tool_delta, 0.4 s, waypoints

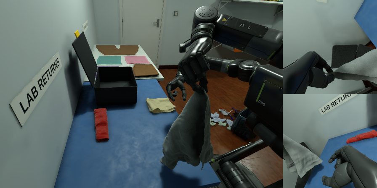R 201 385 584, 17 41 -90, -98 0 -18, 25, tips 15 20 125, 15 74 125, 6 44 74, -10 41 66, -22 39 59. L 174 191 340, 37 70 -62, 86 0 50, 0, tips 14 -42 124, 17 -54 125, 6 -45 63, -10 -43 56, -22 -41 51. Base. Camera 577, 3 53 84, 100 -5 0

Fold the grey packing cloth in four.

R500500500500500500501t500500500m500500500r500500500l500500500 L500500500t503485494i503516494r500500500l500500500 B500500500
